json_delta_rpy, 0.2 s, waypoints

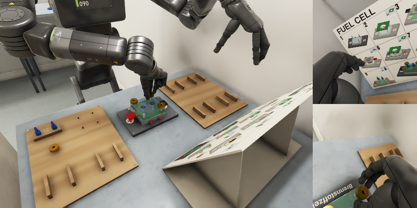R 448 34 62, 0 1 -100, -57 82 1, 28, tips 15 26 125, 24 68 125, 6 68 125, -10 40 66, -22 40 59. L 619 224 235, 0 0 -100, -94 -33 0, 96, tips 15 12 123, 21 -106 124, 4 -106 125, -13 -107 122, -28 -105 102. Base. Camera 889 -249 446, -63 45 -64, 56 83 3

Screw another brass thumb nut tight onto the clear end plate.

{"right": {"position": {"x": 0.2, "y": 1.2, "z": 0.2}, "rotation": {"roll": -0.2, "pitch": -0.4, "yaw": 30.4}, "thumb": {"thumb_x": -0.1, "thumb_y": 0.3, "thumb_z": 0.0}, "index": {"index_x": 0.0, "index_y": -0.5, "index_z": 0.0}, "middle": {"middle_x": 0.0, "middle_y": -0.6, "middle_z": 0.0}, "ring": {"ring_x": -0.1, "ring_y": 0.1, "ring_z": -0.3}, "little": {"little_x": 0.3, "little_y": 0.0, "little_z": 0.1}}, "left": {"position": {"x": 0.0, "y": 0.8, "z": -0.2}, "thumb": {"thumb_x": 0.1, "thumb_y": -0.3, "thumb_z": 0.1}, "index": {"index_x": -0.1, "index_y": 0.0, "index_z": 0.1}, "middle": {"middle_x": 0.0, "middle_y": 0.0, "middle_z": -0.1}, "ring": {"ring_x": 0.1, "ring_y": 0.9, "ring_z": -0.1}, "little": {"little_x": -0.2, "little_y": -0.4, "little_z": 0.0}}}
